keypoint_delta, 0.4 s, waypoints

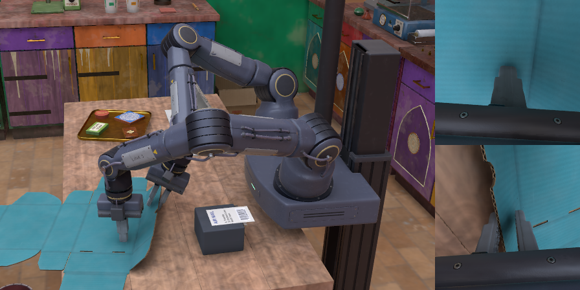R -157 877 1428, -40 92 3, -91 -40 7, 19. L -229 908 1308, 4 100 0, 100 -4 -6, 0. Base. Camera 923, 1 44 90, 100 -2 0

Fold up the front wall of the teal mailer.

R496503498482491503515506500 L503512500505499499505500499 B500500500
